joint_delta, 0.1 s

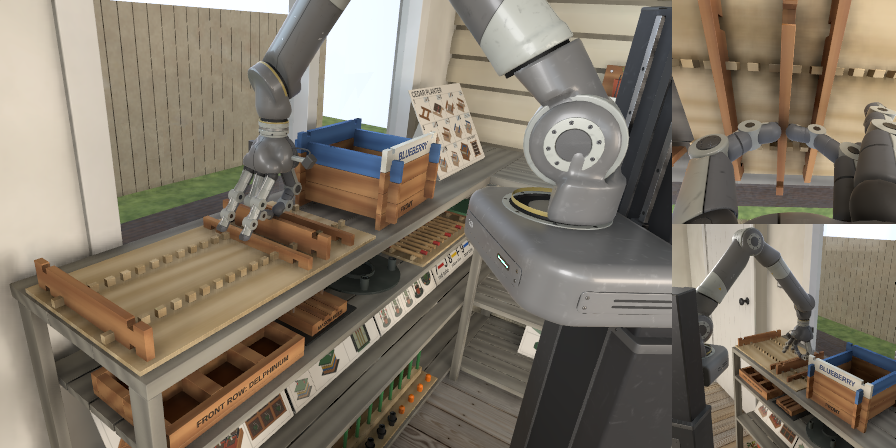R joints 30 36 -11 105 -2 46 -109, 480 -333 60, 0 0 -100, 64 77 0, 5, tips 0 -16 158, 30 110 169, 0 13 160, -30 112 168. Torso joints 790. Base. Camera 434 618 448, -9 -92 -39, -100 7 6

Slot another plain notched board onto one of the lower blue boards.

R500499500500500501500495t500506497i500495503m500490495r500495503 B500500500
